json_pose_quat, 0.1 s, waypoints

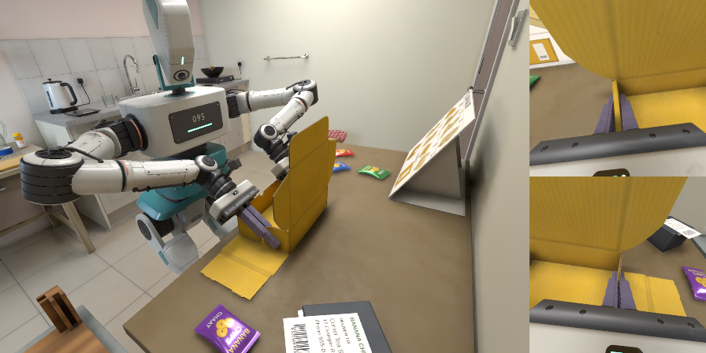R 543 -129 27, 81 7 -58, 9 -100 0, 2. L 539 101 21, 72 5 -69, 9 -100 2, 13. Camera 849 -502 451, -59 67 -45, 78 63 -7
{"right": {"position": [0.543, -0.129, 0.027], "rotation": [0.021, -0.887, -0.040, -0.460], "gripper": 0.002}, "left": {"position": [0.539, 0.101, 0.021], "rotation": [0.009, -0.918, -0.045, -0.395], "gripper": 0.013}}

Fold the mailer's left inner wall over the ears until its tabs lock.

{"right": {"position": [0.544, -0.129, 0.026], "rotation": [0.025, -0.886, -0.042, -0.461], "gripper": 0.000}, "left": {"position": [0.539, 0.103, 0.004], "rotation": [0.021, -0.904, -0.045, -0.425]}}
